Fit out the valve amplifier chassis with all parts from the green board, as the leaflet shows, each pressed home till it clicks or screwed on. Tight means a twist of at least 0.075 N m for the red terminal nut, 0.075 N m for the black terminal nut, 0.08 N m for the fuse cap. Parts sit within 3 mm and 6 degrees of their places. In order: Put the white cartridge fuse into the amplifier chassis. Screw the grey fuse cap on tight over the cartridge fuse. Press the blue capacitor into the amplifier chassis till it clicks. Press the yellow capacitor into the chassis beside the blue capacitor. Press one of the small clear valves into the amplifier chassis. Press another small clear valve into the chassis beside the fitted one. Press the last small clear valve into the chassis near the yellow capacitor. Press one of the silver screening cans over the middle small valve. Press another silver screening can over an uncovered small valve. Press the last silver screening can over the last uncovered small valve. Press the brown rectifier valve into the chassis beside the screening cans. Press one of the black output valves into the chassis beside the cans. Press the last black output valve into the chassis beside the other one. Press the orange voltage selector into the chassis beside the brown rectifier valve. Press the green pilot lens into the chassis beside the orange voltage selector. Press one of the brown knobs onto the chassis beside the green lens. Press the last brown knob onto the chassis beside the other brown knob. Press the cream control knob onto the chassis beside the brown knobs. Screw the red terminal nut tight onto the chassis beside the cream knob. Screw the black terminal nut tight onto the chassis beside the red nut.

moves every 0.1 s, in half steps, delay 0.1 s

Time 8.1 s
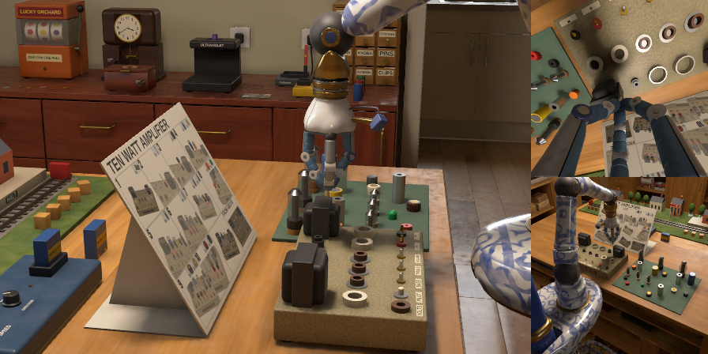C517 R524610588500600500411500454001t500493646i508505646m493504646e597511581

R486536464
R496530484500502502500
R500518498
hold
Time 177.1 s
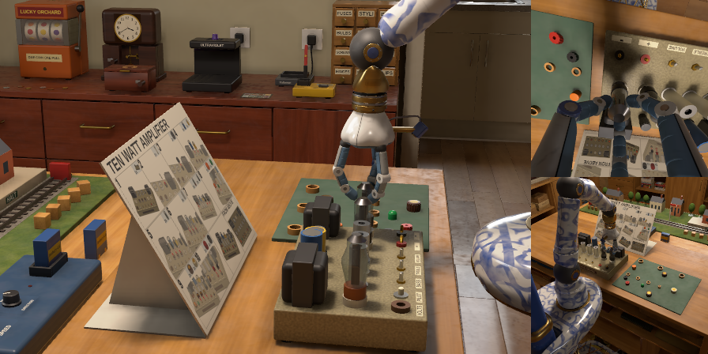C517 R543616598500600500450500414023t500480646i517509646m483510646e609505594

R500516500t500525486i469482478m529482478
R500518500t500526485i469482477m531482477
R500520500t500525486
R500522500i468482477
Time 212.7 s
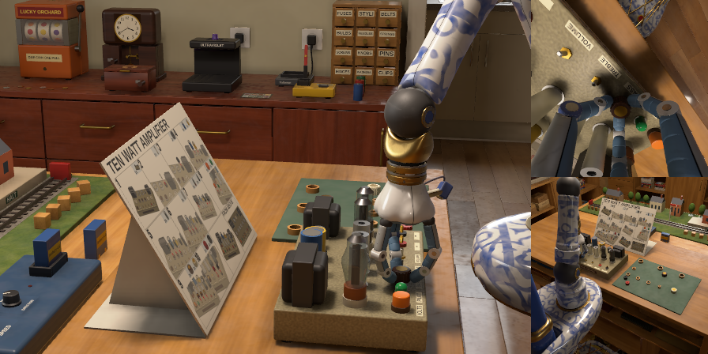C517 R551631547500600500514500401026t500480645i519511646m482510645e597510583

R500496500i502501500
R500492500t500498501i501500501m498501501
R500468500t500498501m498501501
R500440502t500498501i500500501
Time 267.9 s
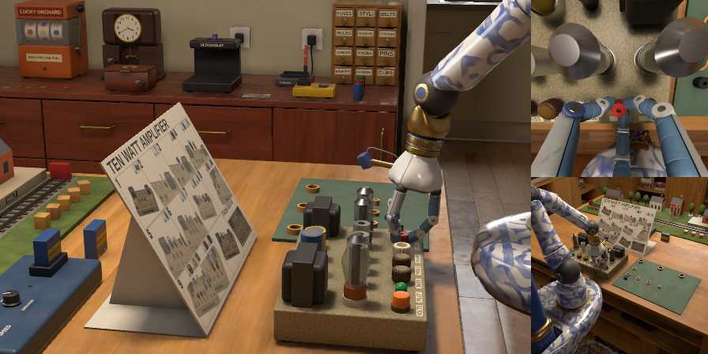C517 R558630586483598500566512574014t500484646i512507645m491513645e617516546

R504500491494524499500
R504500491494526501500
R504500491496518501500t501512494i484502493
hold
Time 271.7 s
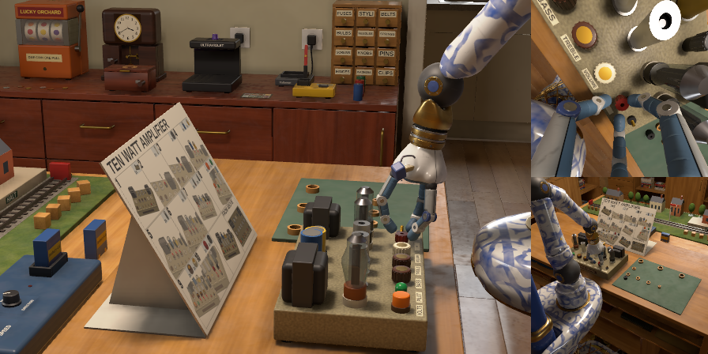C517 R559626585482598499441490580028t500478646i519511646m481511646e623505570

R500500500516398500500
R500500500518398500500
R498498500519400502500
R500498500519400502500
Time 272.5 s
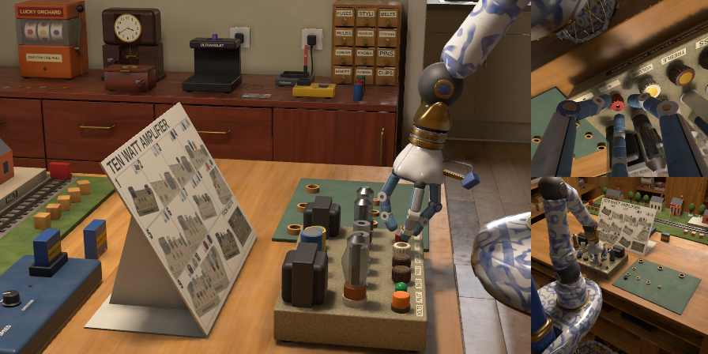C517 R559626585482598499416484448028t500478646i519511646m481511646e623502585

R500502500519398502500
R500502500519398502500
R500502500519398502500
R502498508515416501500t500498500i501501500m499501500
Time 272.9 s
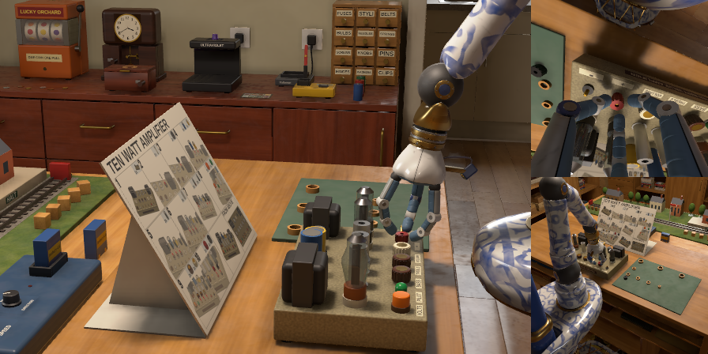C517 R559627585482598499486497401028t500478646i519511646m481511646e622502586

R510488524508454498500
R519482545503482495500t500499500
R526482566503484493500i501500500e531500565
R529486580504478491500e529502561
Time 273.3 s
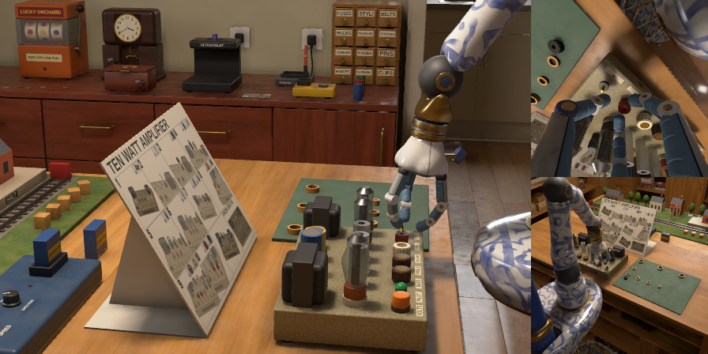C517 R563624594485599498512500401030t500477646i520512646m480512646e628502596

R528488586506476488500e521504546
R518490588506476488500e508504525
R504490587504476489500e489504513
R487494579504478489500e477510542
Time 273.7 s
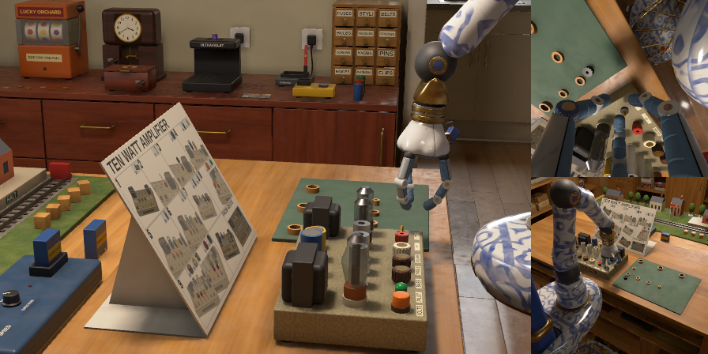C517 R567621612493600498531500405031t500477646i520512646m480512646e630503605

R469506561504482491500e468522583
R459520544504484491500
R462536531503488493500
R473554518
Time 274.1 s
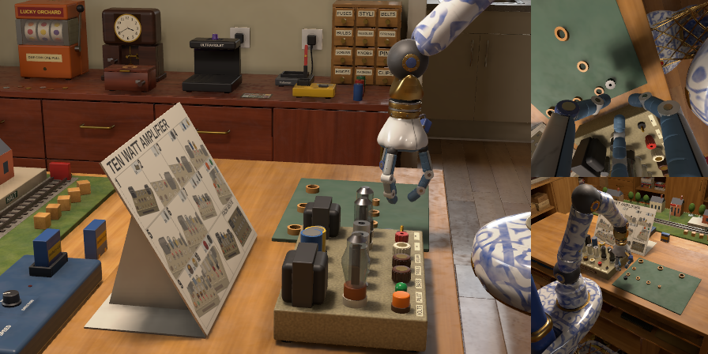C517 R560625623500600498542499409031t500477646i520512646m480512646e622510624

R488556509
R496540501
R500522498
R500510498
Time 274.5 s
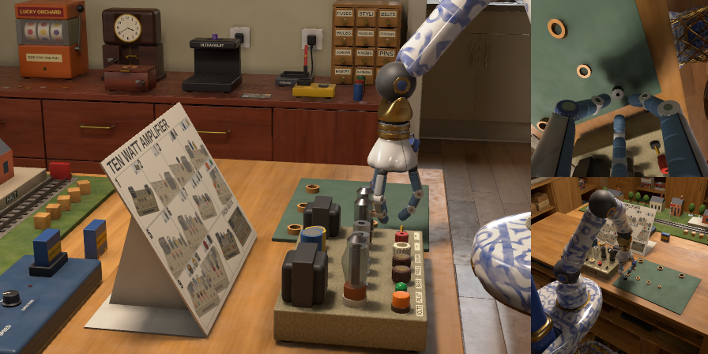C517 R559634624500600499543499410031t500477646i520512646m480512646e616514630

R500502500502500500500
R500500500
hold
hold
hold
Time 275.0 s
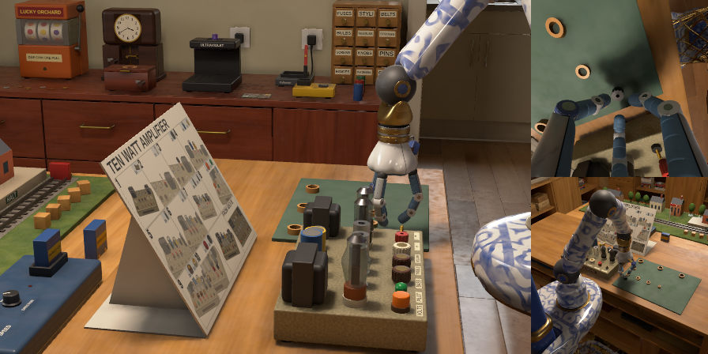C517 R559635624500600500543500410031t500477646i520512646m480512646e615514630

hold
R499520504
R499538506
R499538504e475516514
R500528502t500503500i498499500m502499500e479510505
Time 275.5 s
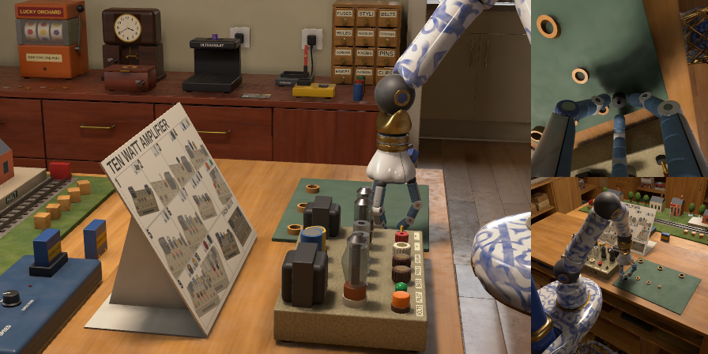C517 R558640625500600499543499410031t500477646i520512646m480512646e613516633

R500516500t500505500i496498500m504498500
R500506500
Rt500505500i496498500m504498500
Rt500505500i496498500m504498500
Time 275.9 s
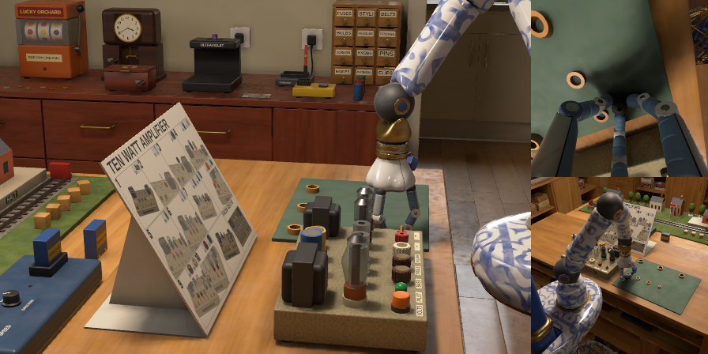C517 R558643625500600500543500410022t500482647i517510647m484510646e610518633

Rt500505500i496498500m504498500
Rt500505500i496497500m504497500
R500502500t500503498i496498498m503498498
Rt500508495i490494494m509494494
Rt500512493i485491490m515491490
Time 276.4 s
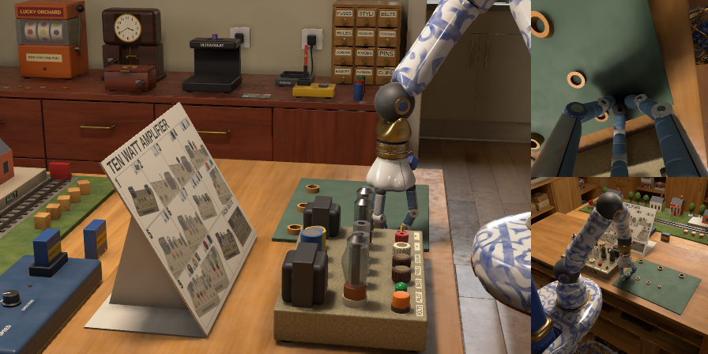C517 R558643625500600500543500410017t500484647i514508647m486508647e609518633

Rt500513494i484491491m516491491
R500496500
R500476498i485492492
R501454496m516491491
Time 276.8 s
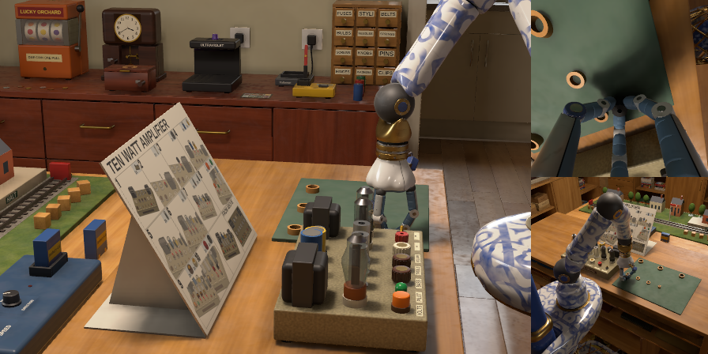C517 R558642625500600500543500410014t500486646i513507646m486508646e611517633

R503434485
R501422469500504500500e543462447
R503426450500510500500e535460430
R505438433498516499500e528464424
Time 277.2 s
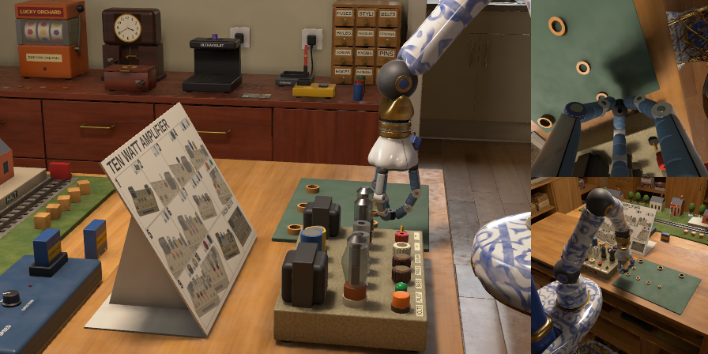C517 R559630622499600500542501409014t500486646i513508646m486508646e618511626

R506452421498518499500
R507466416498518499500
R507494424498516499500
R504518439498512499500
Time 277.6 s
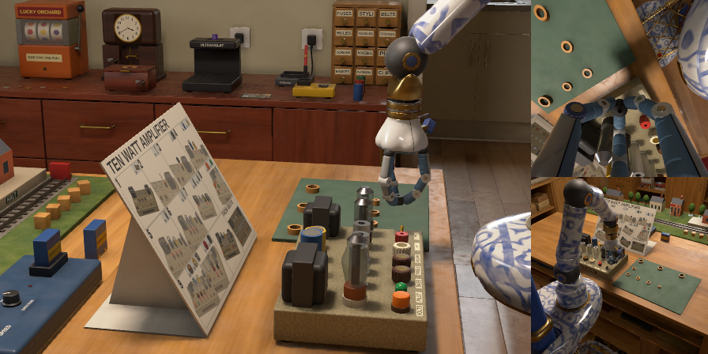C517 R560619606500600501530501405014t500486646i513508646m486508646e622504608

R500526465
R501522487
R501514498
R500506500
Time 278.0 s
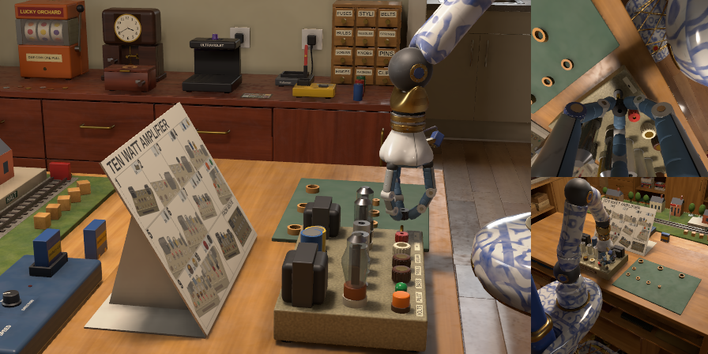C517 R560624597500600500525500403014t500486646i513508646m486508646e618506610

R500502500
hold
R500500500
hold
Ri485493492
hold
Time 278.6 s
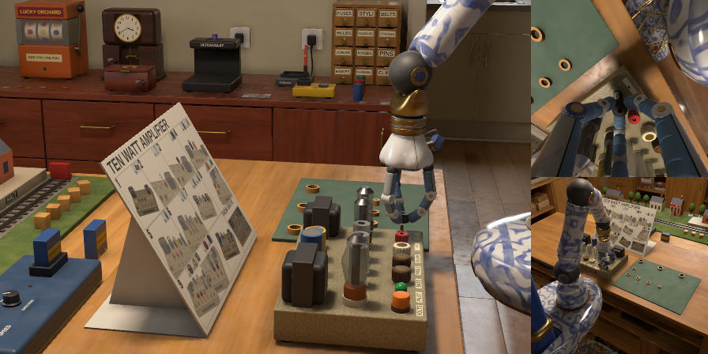C517 R560624597500600500525500403014t500486646i513508646m486508646e618506610

hold
R500502502
R499506504
R497508507
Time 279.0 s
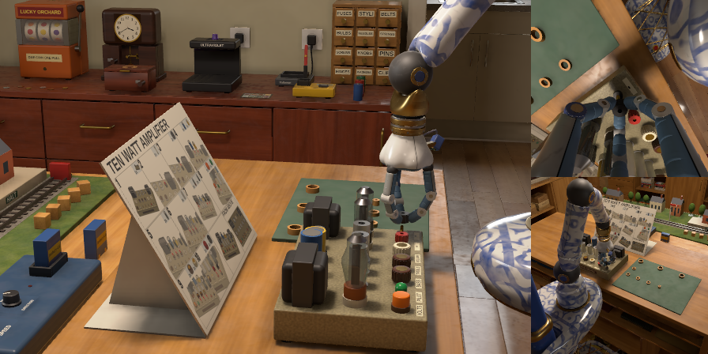C517 R560625597500600500525500403014t500486646i513508646m486508646e617506611

R499508504
R500510502
R500510500
R500510500
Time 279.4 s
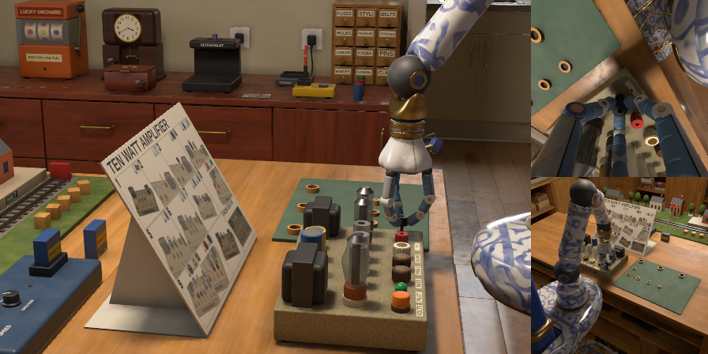C517 R560627598500600499525499403014t500486646i513508646m486508646e615507613

R500510500
R500510500
R500510500
R500510500
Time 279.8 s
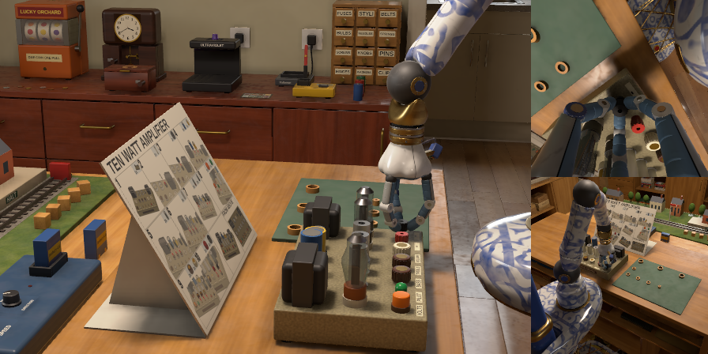C517 R560629598500600499525499403014t500486646i513508646m486508646e614508614

R500498500
hold
hold
hold
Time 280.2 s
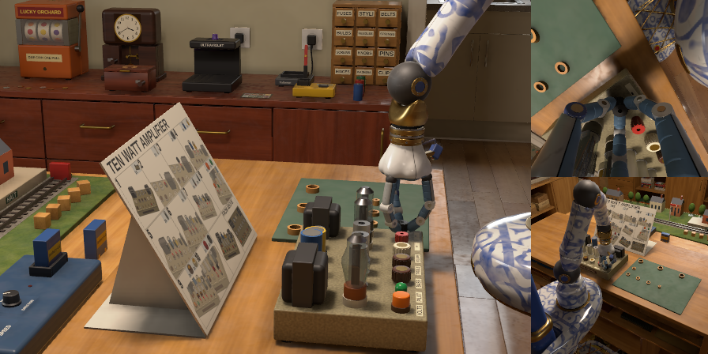C517 R560629598500600500525500403014t500486646i513508646m486508646e614508614

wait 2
R500502498500528500500t499510495i485493492m516491491
R500502498499552502500i486494493m515492492
R500502498494544512500t499509495m514492492
R502502500491528523500i487496494m513493493
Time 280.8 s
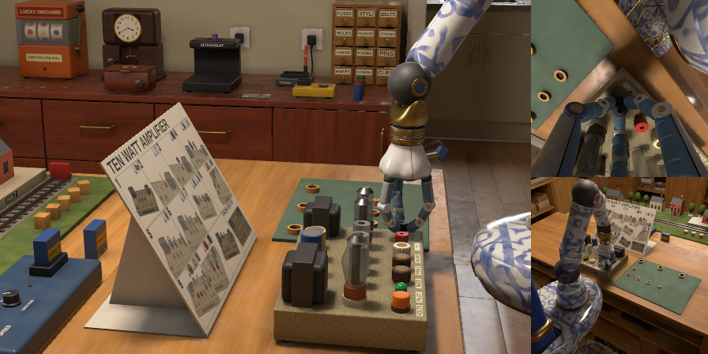C517 R560629598498600499502499400014t500485646i514507646m487508646e616506611

R502502500490520527500t499509496
R500502500489522523500
R496502501488542511500i488497494m513493493e514494480
R494502501490542502500
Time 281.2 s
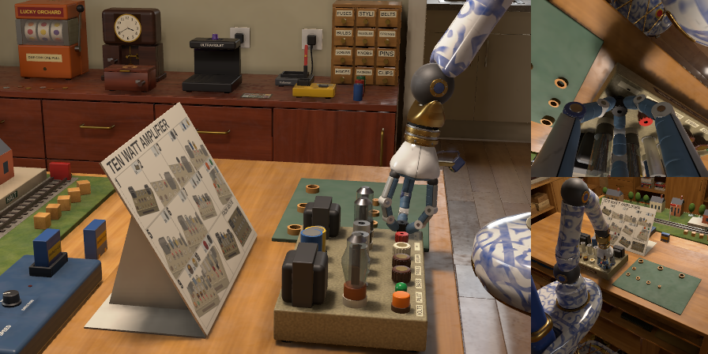C517 R560629598481598494484490402015t500486646i514508646m486509646e622504605

R494500499494520501500t499508496m513492492
hold
hold
R496500499494514499500
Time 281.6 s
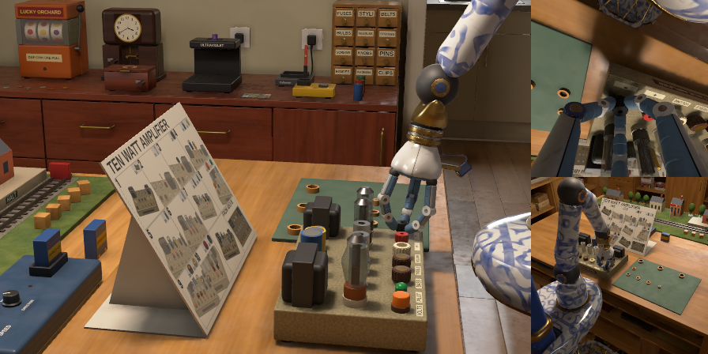C517 R560629598480598493470487406015t500486645i514508645m487509646e622504605

R496500499487528497500
R496500501483532496500
R498500500483532496500
R498500499483532496500
